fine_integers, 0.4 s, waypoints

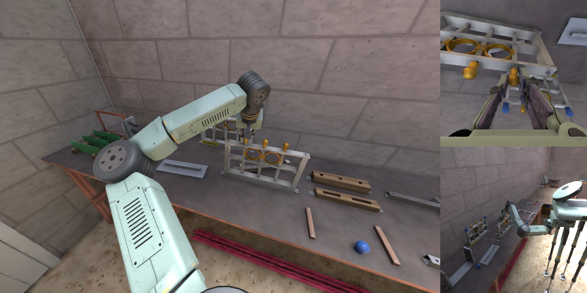R 776 -65 249, 48 -6 -88, 10 100 -1, 20. Base. Head 4 35. Camera 244 6 559, 82 6 -57, 7 -100 0
77591,-6510,24880,1225,26356,-475,2008,0,0,0,719,6024

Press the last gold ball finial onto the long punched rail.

77510,-6531,24367,1080,26349,-559,3728,-2,-8,0,712,6028
